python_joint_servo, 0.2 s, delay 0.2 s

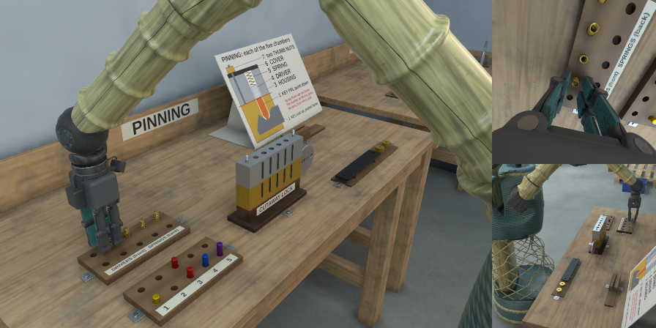R joints 139 -10 -3 91 13 -48 -75, 814 -157 42, -1 0 -100, -94 33 1, 24. Torso joints 501. Camera 303 390 564, 32 -83 -46, -94 -35 -1
arm.servo_j([2.421, -0.173, -0.056, 1.596, 0.222, -0.842, -1.308])
arm.gripper.move(0.024)
torso.move(0.501)

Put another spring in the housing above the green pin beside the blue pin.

arm.servo_j([2.420, -0.173, -0.053, 1.597, 0.215, -0.839, -1.305])
torso.move(0.499)
